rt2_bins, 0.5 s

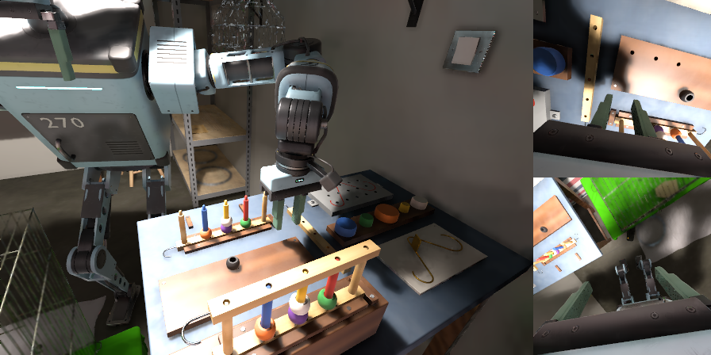R 362 47 1080, 0 0 -100, 0 -100 0, 110. L 464 477 822, 0 -1 -100, 28 -96 1, 34. Base. Camera 867 340 1153, -85 19 -48, 18 98 5

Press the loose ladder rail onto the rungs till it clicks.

0 128 128 128 128 128 128 0 124 179 120 128 128 128 176 128 128 128
